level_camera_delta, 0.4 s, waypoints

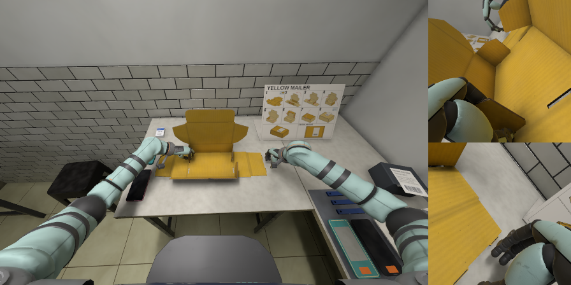R 268 579 385, 1 100 -6, -15 6 99, 33, tips 13 17 104, 18 62 106, 3 62 105. L -123 600 428, 22 96 17, -93 26 -25, 0, tips 11 -31 103, 17 -40 105, 4 -43 105. Base. Head 0 46. Camera 1465, 0 75 67, 100 0 0

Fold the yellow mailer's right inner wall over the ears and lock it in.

R500513505499499500500t500500500i499499499m500500500 L500510500499500500500t503489497i500510496m500506496 B500500500
